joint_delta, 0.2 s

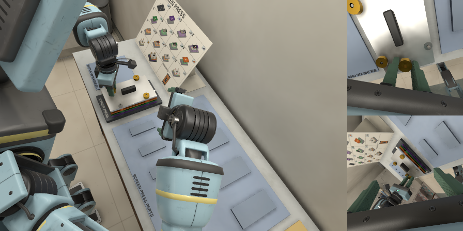R joints 133 71 -80 116 -57 69 90, 459 -225 1100, 20 66 -73, -60 -50 -62, 110. L joints 129 23 -93 115 98 -87 53, 402 46 945, 1 0 -100, -63 -78 0, 25. Torso joints 380. Base. Camera 219 -501 1631, 39 39 -83, 81 -58 10

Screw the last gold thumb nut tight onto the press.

R498501499500500499499500 L508472493479507508601495 T501 B500500500
